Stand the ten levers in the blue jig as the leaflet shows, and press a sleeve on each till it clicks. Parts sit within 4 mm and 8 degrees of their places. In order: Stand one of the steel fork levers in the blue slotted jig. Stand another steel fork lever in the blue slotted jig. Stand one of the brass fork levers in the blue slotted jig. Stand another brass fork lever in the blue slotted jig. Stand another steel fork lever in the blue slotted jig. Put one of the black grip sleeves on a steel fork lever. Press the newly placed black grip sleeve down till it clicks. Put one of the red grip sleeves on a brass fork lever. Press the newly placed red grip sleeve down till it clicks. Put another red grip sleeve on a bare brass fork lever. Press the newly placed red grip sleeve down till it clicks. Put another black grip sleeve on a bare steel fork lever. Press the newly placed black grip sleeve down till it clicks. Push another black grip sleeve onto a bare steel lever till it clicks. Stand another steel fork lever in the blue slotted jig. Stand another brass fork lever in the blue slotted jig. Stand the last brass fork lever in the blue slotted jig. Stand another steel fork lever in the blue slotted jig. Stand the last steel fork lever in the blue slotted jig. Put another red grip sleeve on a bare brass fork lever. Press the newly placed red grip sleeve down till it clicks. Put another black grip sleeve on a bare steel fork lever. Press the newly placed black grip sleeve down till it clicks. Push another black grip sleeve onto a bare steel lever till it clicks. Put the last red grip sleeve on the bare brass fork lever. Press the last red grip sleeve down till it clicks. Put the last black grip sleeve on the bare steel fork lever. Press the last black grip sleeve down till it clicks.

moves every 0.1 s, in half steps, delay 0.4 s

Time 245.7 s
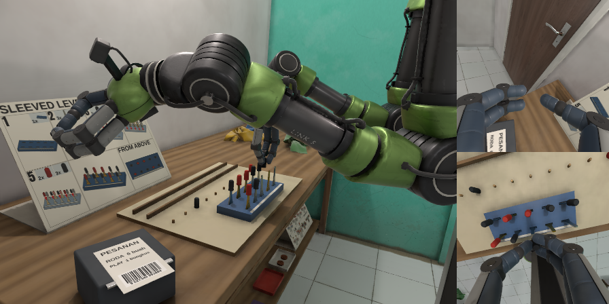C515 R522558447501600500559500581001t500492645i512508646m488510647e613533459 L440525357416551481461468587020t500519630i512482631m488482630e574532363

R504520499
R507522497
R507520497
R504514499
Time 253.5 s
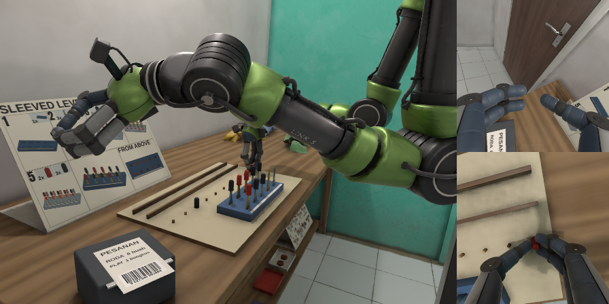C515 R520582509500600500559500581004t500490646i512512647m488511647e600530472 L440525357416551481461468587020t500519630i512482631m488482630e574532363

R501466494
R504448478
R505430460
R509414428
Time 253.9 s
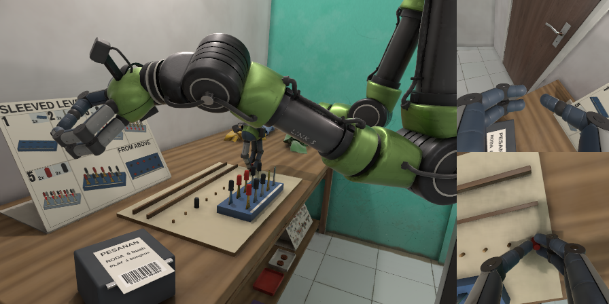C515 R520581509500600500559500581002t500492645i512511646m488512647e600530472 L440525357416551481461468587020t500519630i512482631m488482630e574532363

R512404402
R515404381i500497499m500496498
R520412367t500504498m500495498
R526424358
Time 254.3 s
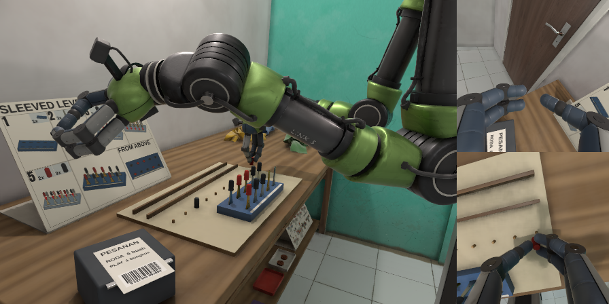C515 R520574506500600500559500581002t500492645i512511646m488511646e600531471 L440525357416551481461468587020t500519630i512482631m488482630e574532363

R530436355
R535456360
R537478373
R529496406
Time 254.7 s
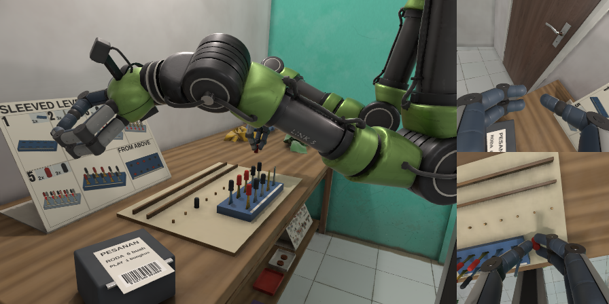C515 R522558488500600500559500581002t500492645i512510646m488511646e605532465 L440525357416551481461468587020t500519630i512482631m488482630e574532363

R521508441
R511514472
R504514487t500502500i500498500m500497499
R503512494
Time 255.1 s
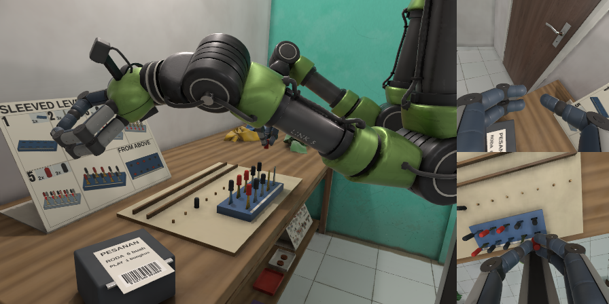C515 R527550465500600501559499581001t500492645i512510646m488511646e612533460 L440525357416551481461468587020t500519630i512482631m488482630e574532363

R502510498t500503499
hold
hold
hold
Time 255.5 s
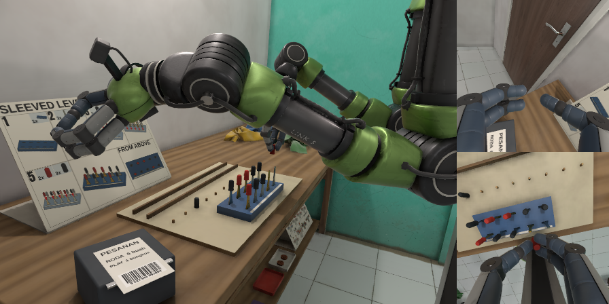C515 R529552458500600500559500581002t500492645i512510646m488511646e617533459 L440525357416551481461468587020t500519630i512482631m488482630e574532363

hold
R499512496
R496526491
R494538489
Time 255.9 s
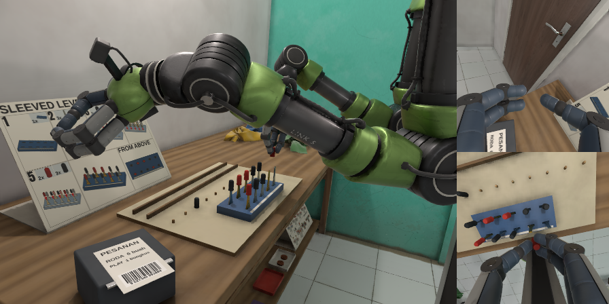C515 R529553458500600500559500581002t500492645i512510647m488511646e617533459 L440525357416551481461468587020t500519630i512482631m488482630e574532363

R494540491
R497536493
R501528496
R502522498
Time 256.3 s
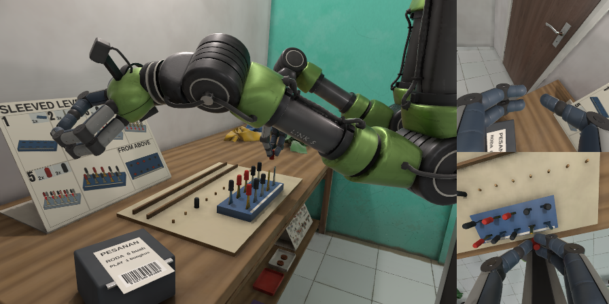C515 R529556457500600500559500581002t500492645i512510647m488511646e618533459 L440525357416551481461468587020t500519630i512482631m488482630e574532363

R502518498
R502518500
R502520500
R502522500
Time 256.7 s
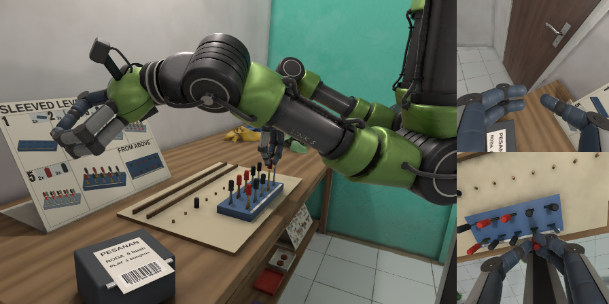C515 R528561456500600500559500581002t500492645i512510647m488511646e619533459 L440525357416551481461468587020t500519630i512482631m488482630e574532363

R502522500
hold
hold
hold
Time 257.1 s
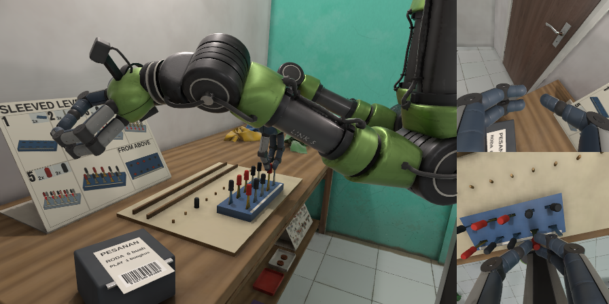C515 R528565456500600500559500581002t500492645i512510647m488511646e620533459 L440525357416551481461468587020t500519630i512482631m488482630e574532363

hold
Rt500502499m500498499
Rt500501500i500499500m500499500
R502496498t500499500i500501500m500501500
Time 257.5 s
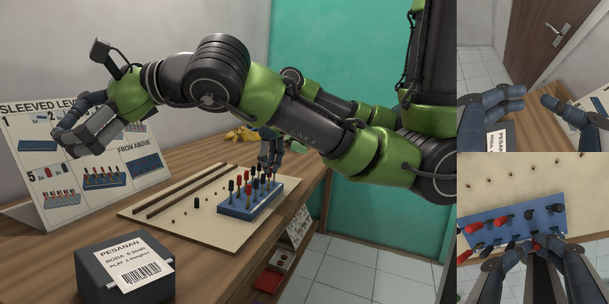C515 R528567456500600500559500581002t500492645i512510647m488511646e621533458 L440525357416551481461468587020t500519630i512482631m488482630e574532363

R502494498t500498500i500502500m500502500
R502492500t500497500i500504500m500503500
R502490502500496500500t500496500i500505500m500505500
R505484507500490500500t500492500i500508500m500508500
R510480514500484500500t500493500i500505500m500505500
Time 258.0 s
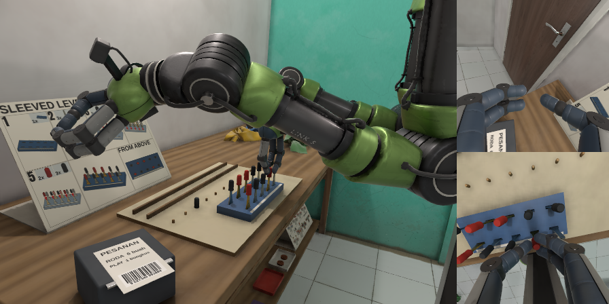C515 R528567456500600500559500581004t500491646i512511647m488512646e621533458 L440525357416551481461468587020t500519630i512482631m488482630e574532363

R515482521500480500500i500502500m500501500
R518488526500480500500
R516498523
R511506516
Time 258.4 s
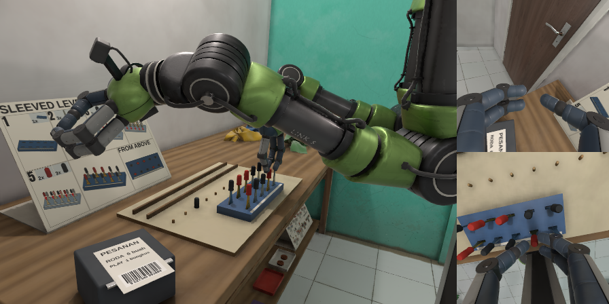C515 R528565456500600500556500583016t500484646i512517647m488518646e621533458 L440525357416551481461468587020t500519630i512482631m488482630e574532363

R507516507
R504520503
R504526501t500499500
R504532503
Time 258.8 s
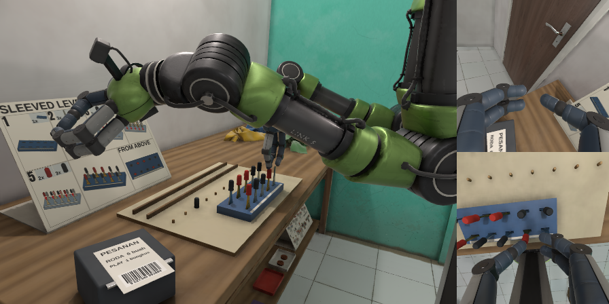C515 R531564460500600500548500588020t500481646i512518647m488518646e620533458 L440525357416551481461468587020t500519630i512482631m488482630e574532363

Rt500497502
Rt500495503
R506526503t500494504
Rt500493504
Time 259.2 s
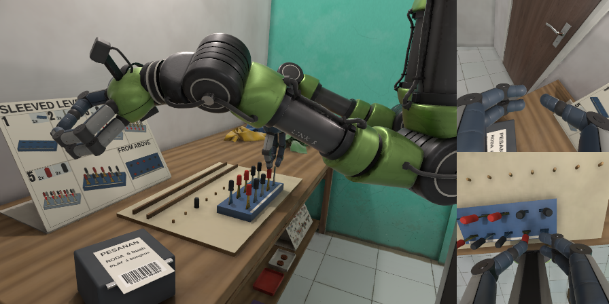C515 R531564460499600499548501588018t500483644i512518647m488518646e620533458 L440525357416551481461468586020t500519630i512482631m488482630e574532363

Rt500492505
Rt500491505
R506514503t500491505 L500498502
R506496503t500490505
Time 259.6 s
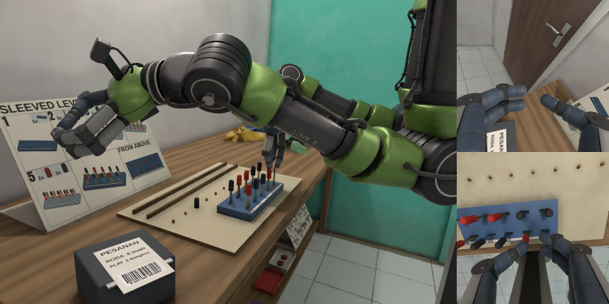C515 R530565460498600498548502588016t500485643i512518647m488518646e620533458 L440525357416551481461468586020t500519630i512482631m488482630e574532363

R500476502
R491458496t500492503
R470444486t500497501
R442440471502504500500t500504498
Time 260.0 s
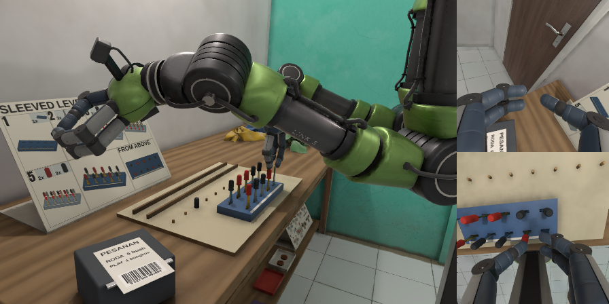C515 R531564460499600498548502588018t500482645i512518647m488518646e620533458 L440525357416551481461468587020t500519630i512482631m488482630e574532363

R410452457502506500500t500506497
R382470444500508500500
R365492435500510500500t500503499
R359508428500512500500
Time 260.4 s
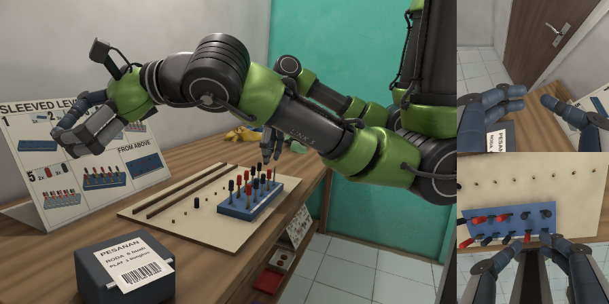C515 R528558460500600500548500588026t500475648i512518647m488518646e617533459 L440525357416551481461468587020t500519630i512482631m488482630e574532363

R361528424500512502500
R370546424500512502500
R386562433500510502500
R408568445499508504500
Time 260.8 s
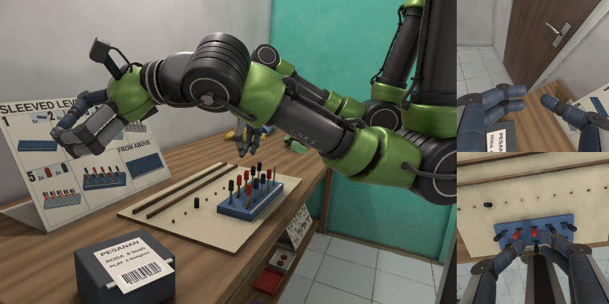C515 R508554451501600500552499585020t500480646i512518647m488518646e599531461 L440525357416551481461468587020t500519630i512482631m488482630e574532363

R438566462499506504500
R465556477
R484544489
R496534497
